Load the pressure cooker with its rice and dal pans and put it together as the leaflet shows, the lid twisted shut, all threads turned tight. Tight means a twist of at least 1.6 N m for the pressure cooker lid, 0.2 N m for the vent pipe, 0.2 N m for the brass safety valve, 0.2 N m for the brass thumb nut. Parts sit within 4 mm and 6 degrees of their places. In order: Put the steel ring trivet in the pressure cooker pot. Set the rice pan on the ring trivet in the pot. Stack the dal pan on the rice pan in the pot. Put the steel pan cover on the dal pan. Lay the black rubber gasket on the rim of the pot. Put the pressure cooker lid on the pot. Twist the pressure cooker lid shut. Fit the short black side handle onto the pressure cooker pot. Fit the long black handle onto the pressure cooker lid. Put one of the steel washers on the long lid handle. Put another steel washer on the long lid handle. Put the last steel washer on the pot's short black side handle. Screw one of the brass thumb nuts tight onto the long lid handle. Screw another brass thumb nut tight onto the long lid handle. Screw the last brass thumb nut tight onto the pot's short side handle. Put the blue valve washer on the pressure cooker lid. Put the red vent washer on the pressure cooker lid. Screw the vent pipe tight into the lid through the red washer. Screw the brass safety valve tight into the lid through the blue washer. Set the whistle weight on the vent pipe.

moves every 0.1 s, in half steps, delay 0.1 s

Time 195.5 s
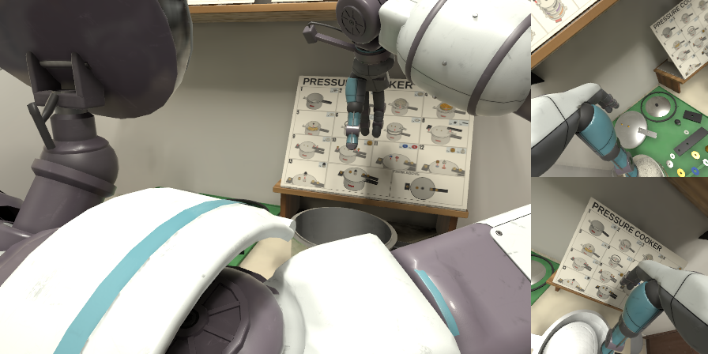C519 R549539428500600499547500588119t521486652i530630654m506630655e605528323 L418522458501600500454500411119t521514652i530370654m506370654e312531423

hold
R501500502
R501500504 L501500502 B498500499
R502500508 L502500506 B497501499
R503500510 L502500508 B495501498
R502500514500498500500 L502500508500498500500 B494502498
R505500517 L503500512 B492502497
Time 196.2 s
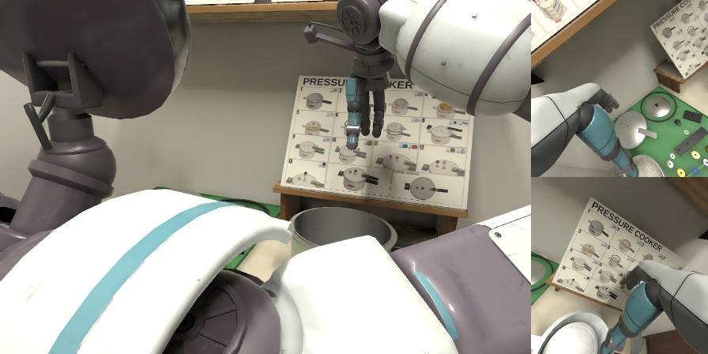C519 R549539429500600499547501588119t521486652i530630654m506630655e603528322 L419522459501600500453500411119t521514652i530370654m506370654e312531423

R506498521 L504498514 B491502496
R506500523500498500500 L504500515500498500500 B489502495
R507500525 L505500517 B488503495
R507500527502498499500 L505500519500498500500 B487503495
R506500531502498499500 L505500519 B486503495
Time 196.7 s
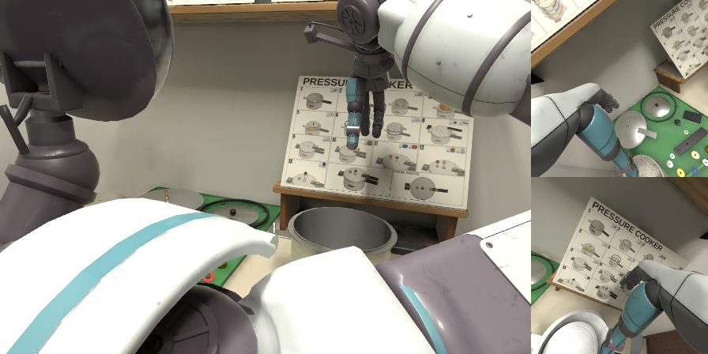C519 R549539429500600499547501588119t521486652i530630654m506630655e599528319 L419522459501600500454500411119t521514652i530370654m506370654e312531422

R509500533 L506500521502496499500 B485504494
R509500535500498500500e494498518 L508500523 B484504493
R509500535500496500500e493494519 L506500523 B484504493
R509500535 L506500523500498500500 B484504493
R510500537502498499500 L507500525500496500500 B483504494
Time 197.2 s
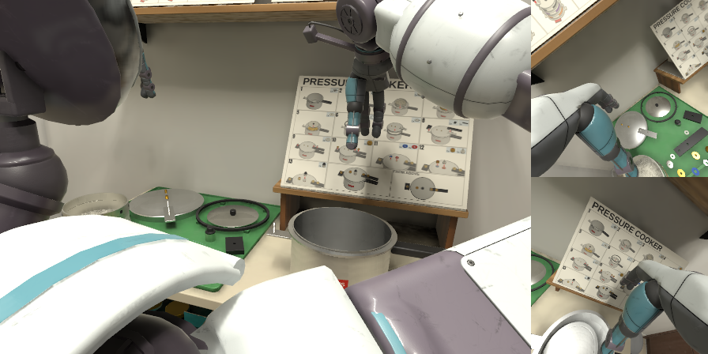C519 R549539429500600499547501588119t521486652i530630654m506630655e594528315 L419522459501600500454500411119t521514652i530370654m506370654e312531421

R508500539502498499500 L509500527 B483504493
R510500537502498499500 L506502523500498500500e507492504 B483504493
R509498535500496500500 L506500523500498500500 B484504493
R509500535 L508500523502498499500 B484504494
R509502535 L508502523502496499500 B484504494
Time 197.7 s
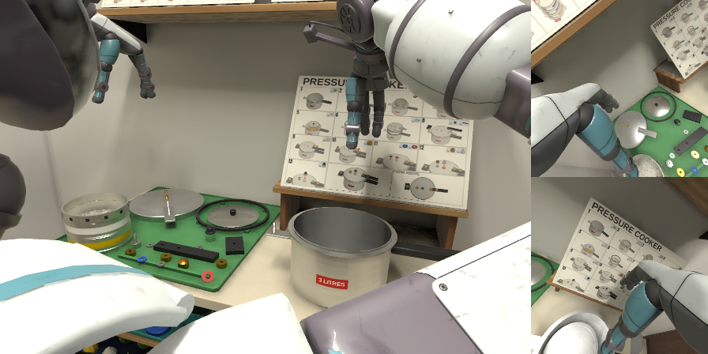C519 R549538428500600499547501588119t521486652i530630654m506630655e586528311 L418522459501600499454500411119t521514652i530370654m506370654e311530419

R509502535502498499500 L506502523 B485504494
R508500531 L505500519500498500500 B486503494
R510500528502498499500 L505500519500498500500 B487503495
R507500527 L507500517 B488503495
R506500523500498500500 L504500515 B489503496
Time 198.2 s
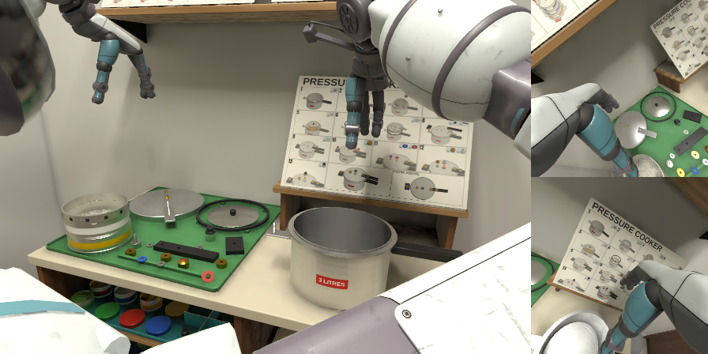C519 R549539429500600499547501588119t521486652i530630654m506630655e579528308 L418522459501600500454500411119t521514652i530370654m506370654e311529417

R506500521 L504500514500498500500 B490502496
R505500517 L503500512 B492502497
R504500514502498499500 L505500509 B494501497
R505502511 L503500510 B495501498
R504502507
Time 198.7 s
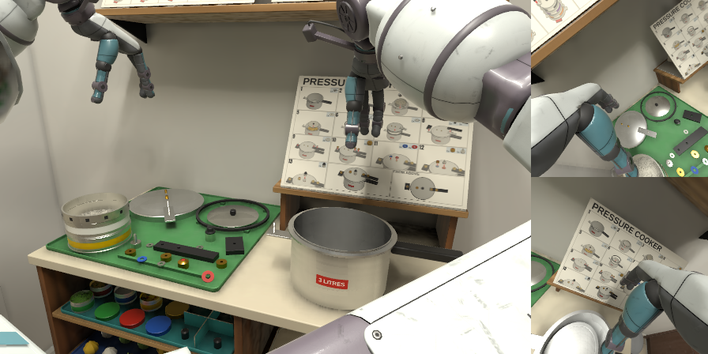C519 R549538428500600500547500588119t521486652i530630654m506630655e574529305 L418522458501600500454500411119t521514652i530370654m506370654e311529416

R501500504e498492501 L501500502 B498501499
Le499496498
hold
hold
hold
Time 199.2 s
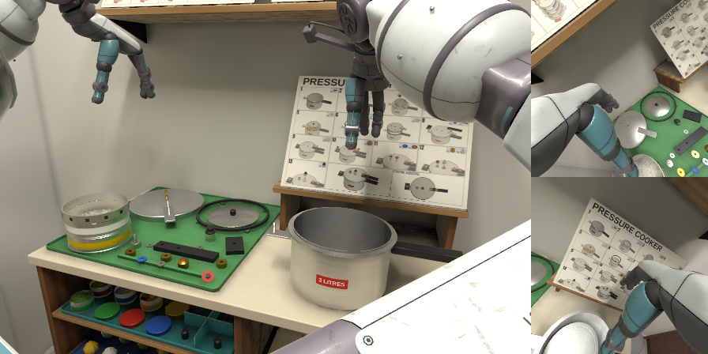C519 R549538428500600500547500588119t521486652i530630654m506630655e573527305 L418522458501600500453500412119t521514652i530370654m506370654e311529416

hold
hold
hold
hold
Ri498500500m500490500
Ri496500500m500463493
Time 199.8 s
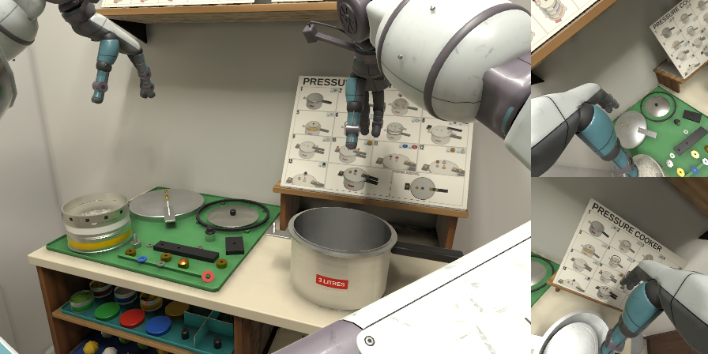C519 R549538428500600500547500588119t521486652i529630654m506627655e573527305 L418522458501600500453500412119t521514652i530370654m506370654e311529416

Ri493500499m501436468
Ri494500499m502441450
Rm503468450
Rm502490472
hold
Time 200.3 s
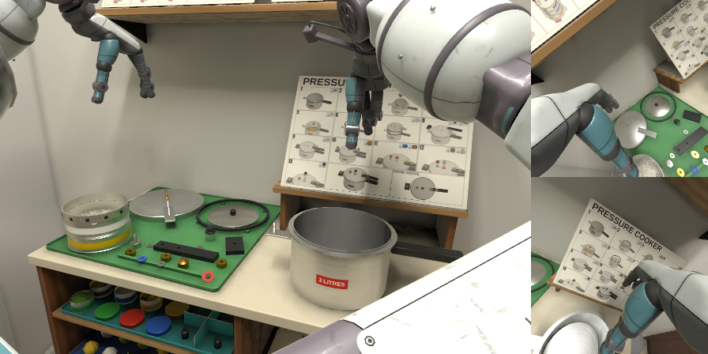C519 R549538428500600500547500588085t521486652i522629653m508555596e573527305 L418522458501600500453500412119t521514652i530370654m506370654e311529416

Rm500499497
hold
Rm500500499
Rt500501500i499493502 Lt500499500i500501500m500501500
R507504496501500504500t500504501i499488502 L496506499500506500500t500496501i500504501m500505500
R518510489504498507500t500507501i500487501 L490514501500512500500t500493501i500507501m500508500
R528514480507498512500t500509501i500489500 L482522501500518500500t500491501i500509501m500510500
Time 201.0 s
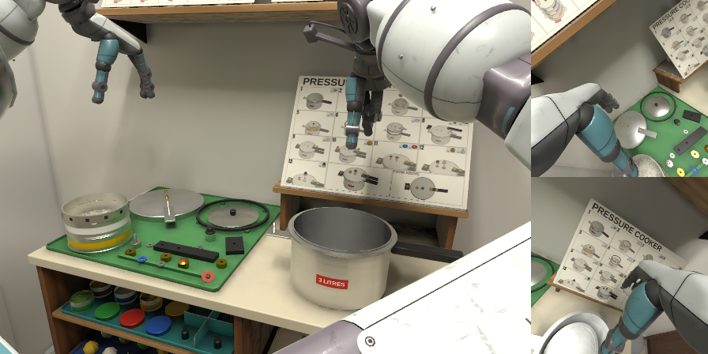C519 R550539428498600500547501588077t522489652i521619655m509554593e575529303 L418523458501600500451500413117t522511653i530373654m506373654e309530415

R533518477509496516500t500510500i500490500 L479526499500522500500t500490500i500510500m500510500
R539520475509496518500t500510500i500490500 L477528500500526500500t500490500i500510500m500510500
R539520475509496518500t500511500i500489500 L478528502500526500500t500490500i500510500m500510500
R539522475509496518500t500511500i500489500e519532447 L476530502498526501500t500489500i500510500m500511500
R539522475509496518500t499511500i500490500 L475532500498526499500t500489500i500510500m500511500
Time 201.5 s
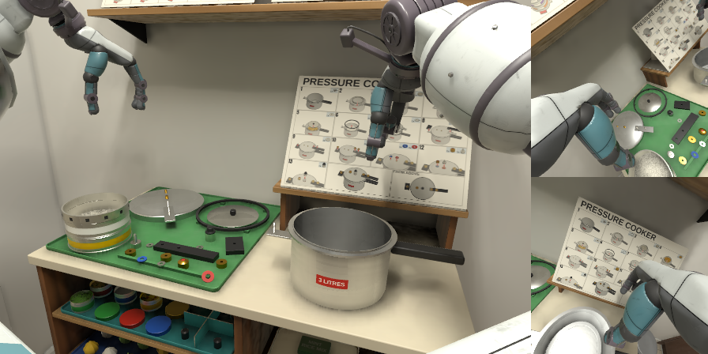C519 R558544422484598508544500590052t522506653i521602654m509554593e580538290 L412529459500600500434500425084t522495653i530391655m506390654e301536410

R540522473509498518500t500511500i500495500 L475530500499526498500t500489500i500510500m500511500
R540522473507498519500t500511500i500495500 L475528500500526500500t500490500i500510500m500511500
R541520475507496519500t501500500i500498500 L476528502500526500500t500490500i500511500m500511500
R541522477510496520500t500507500i501488499m500500498 L476530502498526501500t500491500i500511500m500510500
R541524475509496518500t500501500i500499500m500500499 L476530502498526501500t500491500i500511500m500510500
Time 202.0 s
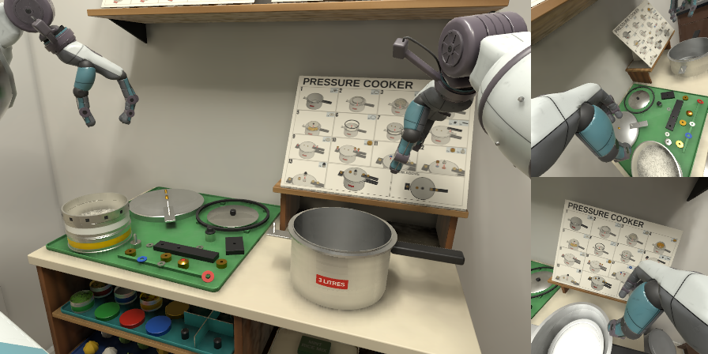C519 R568549416468594514541500591035t522518653i522593654m509554593e583547279 L406537459500600500418500443050t522478653i530408655m506408654e295541405

R539524475509496518500t500504500m500500501 L477530500500524500500t500491500i500506500m500510500
R539522475507496519500t500503500m500500501e504526462 L477530500499524498500t500490500i500506500m500505500
R539522475508496521500e504520460 L475530500498526499500t500500499m500501500
R539522475507496519500e502522462 L476530502498526501500t500492498i500510498m500504499
R541524475507498519500e501528467 L476530502500526500500t500499500i500502500m500502500
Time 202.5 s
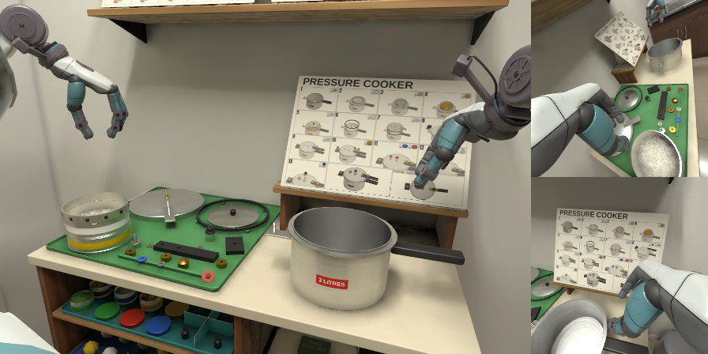C519 R576554410454587519538500593029t522523653i522592654m509554593e584553270 L400544459500600500408500461029t522467653i530418655m506418655e290544401

R539524475507498519500 L478528502500526500500t500498501i500499500
R539524475507496519500 L477530500498526501500t500499500i500500499m500501500
R539524475507496519500 L477530500498526501500t500499500i500499500m500499500
R539526477507496519500 L476530502500526500500m500499500
R536530478507496517500 L476530502500526500500
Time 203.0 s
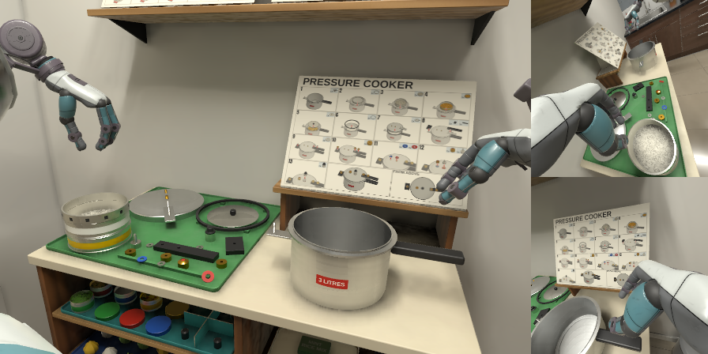C519 R587560403438575523535500594029t522524653i522592654m509554593e584562262 L394553459500600500401500486023t522464653i530421654m506420654e287546398

R534532479506496515500 L476530502498526501500
R534534479504498515500 L473534501498526501500m500501500
R532534479504498515500 L473538501500526500500
R530536480504498514500 L473540501500524500500
R528536482503498512500e497516490 L471544501499524502500
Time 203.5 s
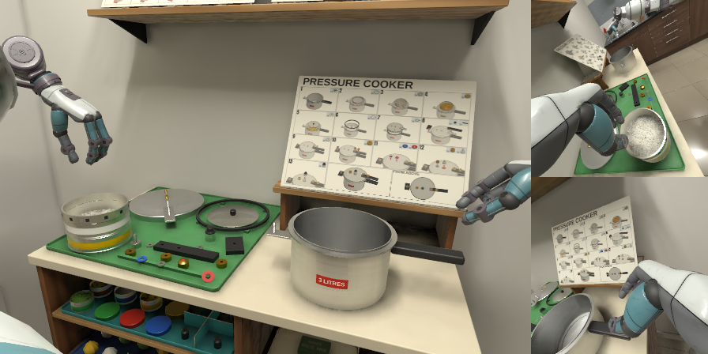C519 R594567398429566525533500594029t522524653i522592654m509554593e584567260 L388561459501600500400501508024t522464653i530420655m506420654e285547396

R526538483503498510500 L469546502499524502500
R527538485503498510500 L471550501500524500500
R521530486502498508500 L476542502500520500500
R516524490502498506500 L482534501498516501500
R509514494 L490518501
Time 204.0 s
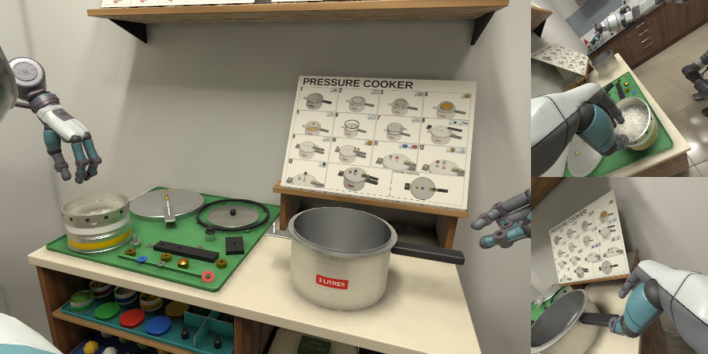C519 R601577394423558525531500595029t522524653i522592654m509554593e583572258 L380573460500600500404500530024t522464653i530420655m506420654e284549394

L496508499
R500500500
hold
R498500501 L500502500
R486510504 L499516502502502501500
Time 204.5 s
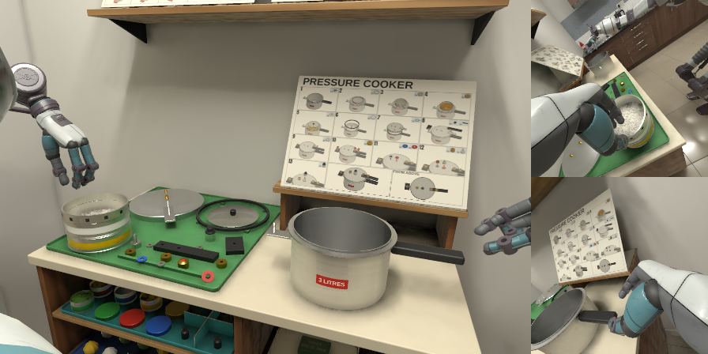C519 R602578393422558525531500595029t522524653i522592654m509554593e583573258 L379575459500600499405500532024t522464653i530420655m506420654e284549394

R469524506 L495536503
R459534509500502500500 L494546502
R457534509 L496544501
R459532509e497506480 L498538501
R461530508501502502500 L500534500
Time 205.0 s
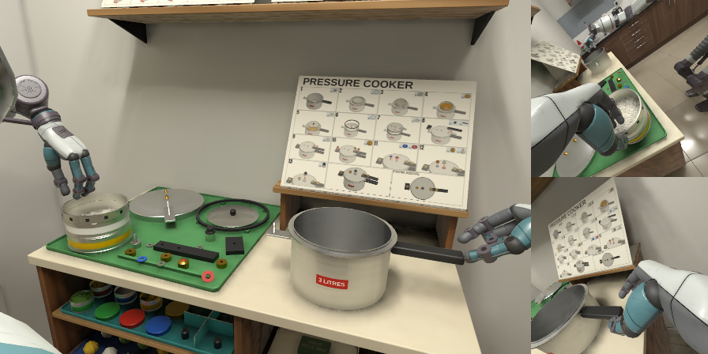C519 R594584395422558525531500595029t522524653i522592654m509554593e582576255 L378583460499600500405499532024t522464653i530420655m506420654e282550392

R474520505 L500524500
R488510503
hold
hold
Rt500501500i500499500 Li500501500m500501500
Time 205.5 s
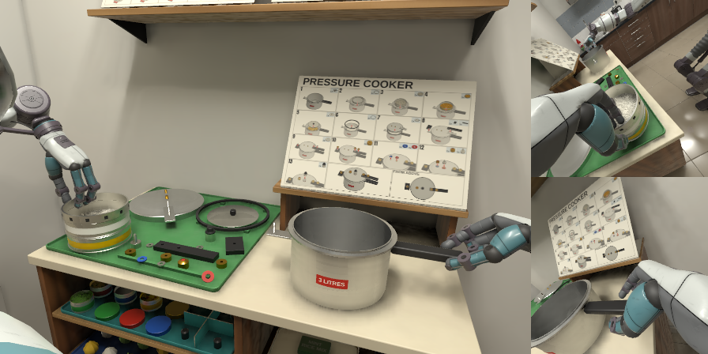C519 R589588396422557526532500595029t522524653i522592654m509554593e582576253 L378588460500600501405499532024t522464653i530420655m506420654e282550392

Rt500505500i501496500 Lt500497500i500504500m500504500
Lt500496500i500505500m500505500
Rt499505500i500496500 Li500505500m500505500
Rt500504500i500496500 Lt499497500i500505500m500505500
Rt500504500i500496500 Lt499497500i500505500m500505500
Rt500504500i500496500 Lt500497500i500505500m500505500
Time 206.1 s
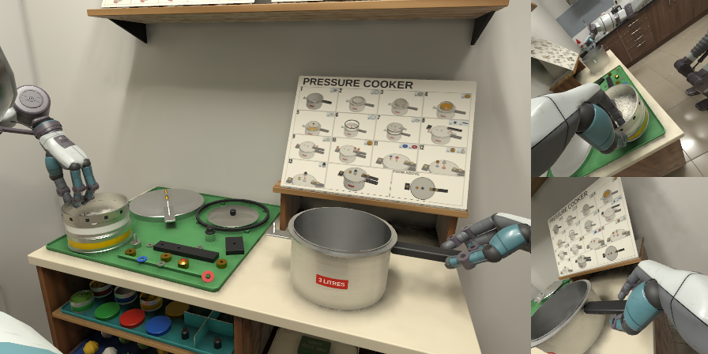C519 R589588396422557526532500595018t522531653i523586655m509554593e582576253 L378588460500600501405499532011t521459653i530428655m506428655e282550392

Rt500504500i501496500 Lt500496500i500506500m500499500
Rt500504500i501496500 Lt500496500i500506500m500498500
Rt500504500i500501500 Lt500496501
Rt500501500 Lt500496500
Rt500509498i501490498m500500499 Lt501493498i500507498m500503499
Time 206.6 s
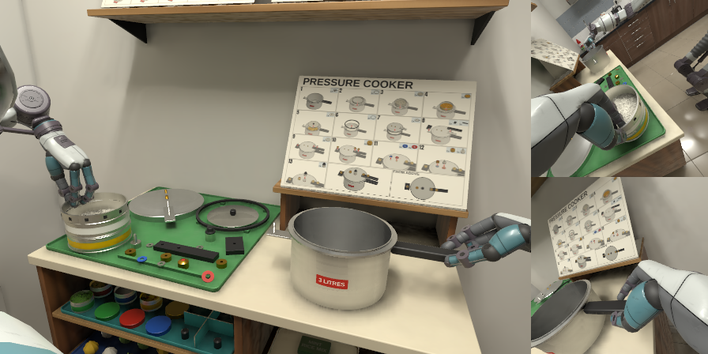C519 R589588396422557526532500595014t522535654i523584655m509554593e582576253 L378588460500600501405499532004t521455654i530434655m506428655e282550392

Rt502520494i503478494m500500496 Lt502483493i499513494m500507497
Rt503530489i505469489 Lt503475489i499519491m500509496
Rm500500496 Lt503474489i499519491
Rt503530489i505470489m500500496 Lt504473489i499519492m501508497
Rm500500496 Li499520492
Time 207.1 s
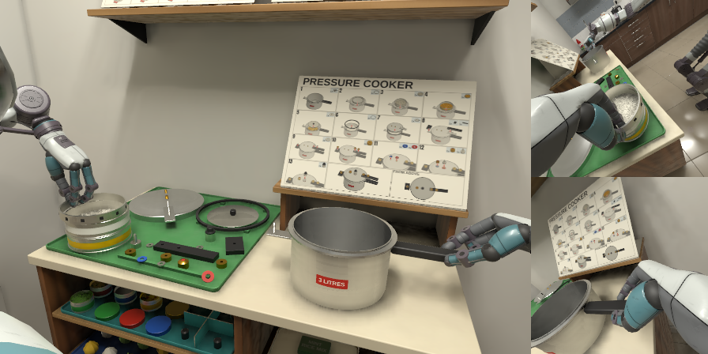C519 R589588396422557526532500595010t522538653i523581654m509554587e582576253 L378588460500600501405499532000t520453652i528436654m506431653e282550392

Rm500500496 Lt505473488i501520491
Lt505472488i500521490
Rm500500496 Lt504471487
L500488500m500508496
Rm500500497 L502472499
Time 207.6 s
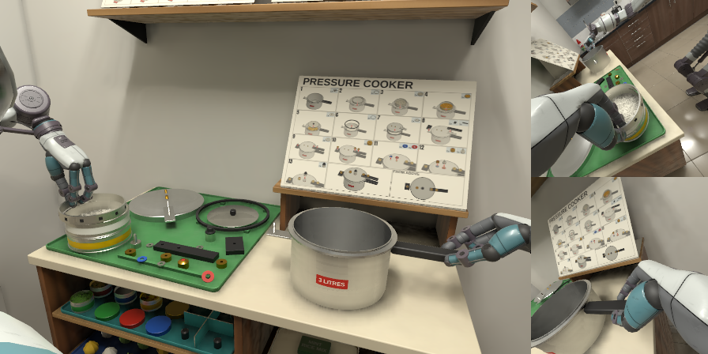C519 R589588396422557526532500595010t522538653i523581654m509554581e582576252 L378587460500600500405500532000t521453652i531437655m507432654e282550392

Rm500501498 L508452498
L519440495
L546444486
L575456478
Re501500502 L596472472e536488542
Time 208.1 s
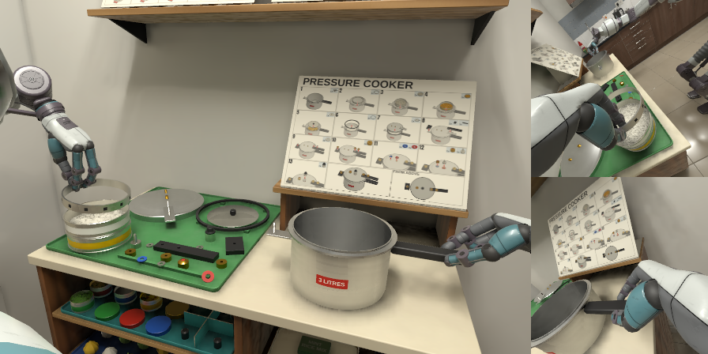C519 R589588396422557526532500595010t521538653i523581654m509555579e582576253 L387574457499600501405499532000t522453652i531437655m507431654e286549397

L604482470
L612486468
L615488465
L608490469
L608490469e557486549
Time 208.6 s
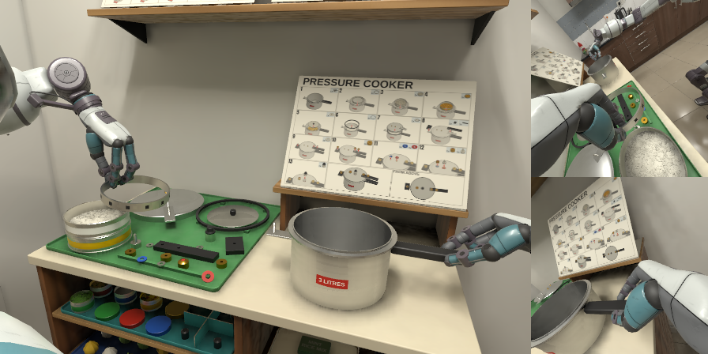C519 R589588396422557526532500595010t521538653i523581654m509555579e582576253 L415571450499600500405499533000t522453652i531437655m507431654e299546410

L608490469
L607488467
L607492467t505472488
L608494469
L608494469e580484543
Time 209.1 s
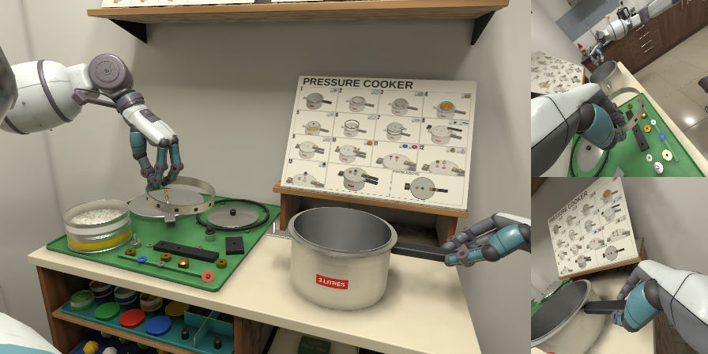C519 R589588396422557526532500595010t521538653i523581654m509555579e582577253 L440568442499600500405499533000t522453652i531436655m507431654e313543420

L608494471e583480540
L608496469e586482537
L608500469e590484534
L608498471
L608496471
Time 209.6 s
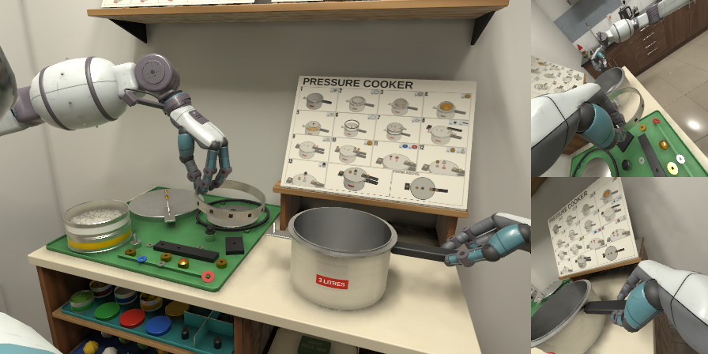C519 R589588396422557526532500595010t521538653i523581654m509555579e582576253 L471567434499600500405499533000t522453652i532436655m507431654e341538432

L608498469e597490524
L608498471e596480518
L610498471
L608496471
L608498471e603488506
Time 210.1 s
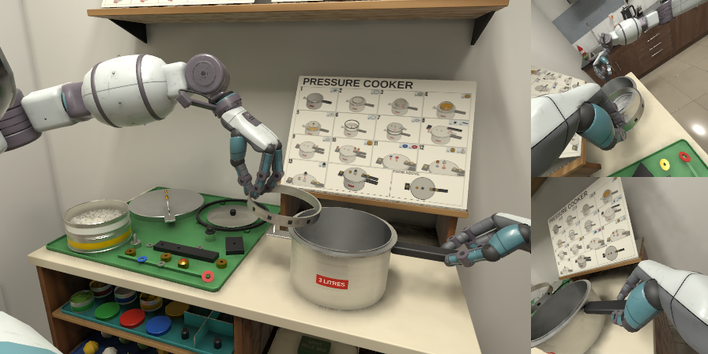C519 R589588396422557526532500595010t521538653i523581654m509555579e582576253 L500566426499600500405499533000t522453652i532436655m507431654e367535437

L608498471e601482500
L602510473
L591526476
L560544484
L531550494
